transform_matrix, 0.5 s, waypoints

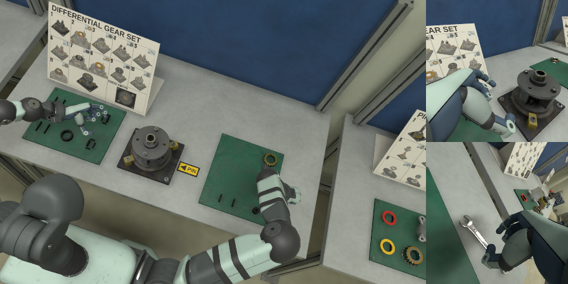R 481 -500 923, 2 0 -100, 38 -92 1, 14, tips 14 21 90, 14 58 91, 5 37 62, -8 34 55. L 455 166 1044, -13 -73 -67, -98 18 0, 39, tips 12 -4 97, 13 -75 98, 6 -36 62, -8 -34 55. Base. Camera 33 -221 2039, 45 2 -89, 31 -94 13
right matrix: 0.923 0.384 0.023 0.481 0.384 -0.923 0.003 -0.500 0.022 0.006 -1.000 0.923; gripper: 0.014; thumb: 0.014 0.021 0.090; index: 0.014 0.058 0.091; middle: 0.005 0.037 0.062; ring: -0.008 0.034 0.055
left matrix: -0.117 -0.985 -0.130 0.455 -0.656 0.175 -0.734 0.166 0.746 0.000 -0.666 1.044; gripper: 0.039; thumb: 0.012 -0.004 0.097; index: 0.013 -0.075 0.098; middle: 0.006 -0.036 0.062; ring: -0.008 -0.034 0.055
base: 0.000 0.000 0.000

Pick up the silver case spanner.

right matrix: 0.961 0.277 0.005 0.479 0.277 -0.961 -0.006 -0.524 0.003 0.007 -1.000 0.891
left matrix: -0.116 -0.984 -0.132 0.455 -0.655 0.175 -0.735 0.165 0.746 0.001 -0.666 1.044; thumb: 0.013 -0.004 0.097; index: 0.013 -0.074 0.098
